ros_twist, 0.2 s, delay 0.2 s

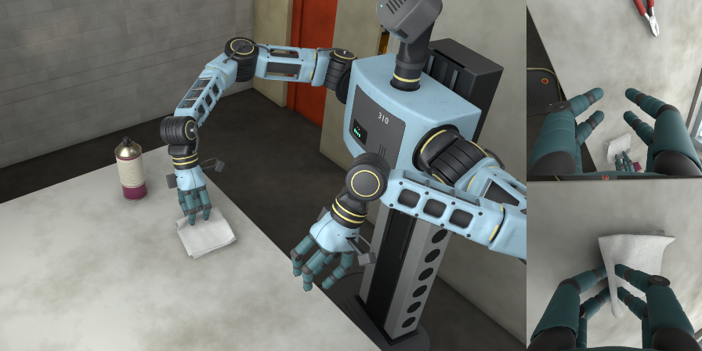R 553 -68 22, -2 37 -93, -4 93 37, 0, tips 19 -10 130, 19 7 129, -19 9 130, -19 -8 129. L 448 300 156, 38 2 -93, 93 4 38, 28, tips 19 22 131, 19 -22 131, -19 -22 131, -19 21 131. Camera 791 780 847, -34 -70 -62, -91 42 3

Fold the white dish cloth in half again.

right_twist: {linear: {x: 0.000, y: 0.000, z: 0.000}, angular: {x: 0.00, y: 0.00, z: 0.00}}
right_gripper: {position: 0.027}
right_thumb: {thumb_x: 0.000, thumb_y: -0.017, thumb_z: 0.003}
right_index: {index_x: 0.000, index_y: 0.030, index_z: 0.002}
right_middle: {middle_x: 0.000, middle_y: 0.023, middle_z: 0.002}
right_ring: {ring_x: 0.000, ring_y: -0.024, ring_z: 0.005}
left_twist: {linear: {x: 0.000, y: 0.000, z: 0.000}, angular: {x: 0.00, y: 0.00, z: 0.00}}
left_gripper: {position: 0.028}
left_thumb: {thumb_x: 0.000, thumb_y: 0.000, thumb_z: 0.000}
left_index: {index_x: 0.000, index_y: 0.000, index_z: 0.000}
left_middle: {middle_x: 0.000, middle_y: 0.000, middle_z: 0.000}
left_ring: {ring_x: 0.000, ring_y: 0.000, ring_z: 0.000}
